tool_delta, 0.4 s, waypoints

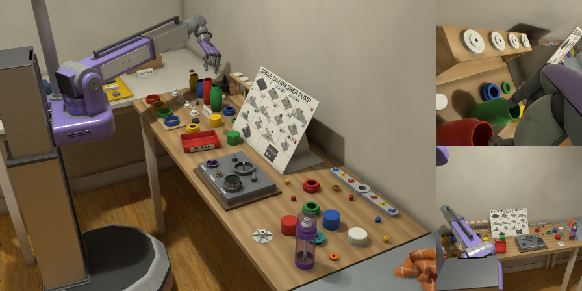R -72 844 2180, -19 96 -22, 78 1 -63, 23, tips 15 19 122, 15 76 123, 6 37 87, -9 31 79, -19 33 70. Base. Camera 1856, -2 50 87, 100 5 0

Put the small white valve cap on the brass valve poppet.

R544519514519515523499t500500500i500499500m500500500r500500500l500500500 B500500500
